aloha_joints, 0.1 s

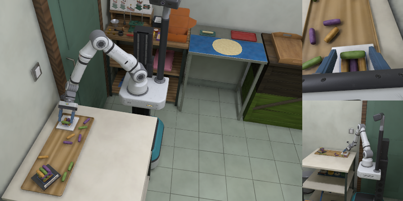R joints 58 33 118 -85 -40 -141, 479 -390 884, 77 -1 -64, -1 -100 -1, 68. Torso joints 450. Base. Camera 1472 268 2180, -70 -8 -71, -16 99 5
[1.004, 0.579, 2.065, -1.477, -0.705, -2.464, 0.62, 0.450, 0.000, 0.000, 0.000]

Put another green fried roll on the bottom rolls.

[0.995, 0.526, 2.082, -1.516, -0.703, -2.425, 0.58, 0.450, 0.000, 0.000, 0.001]
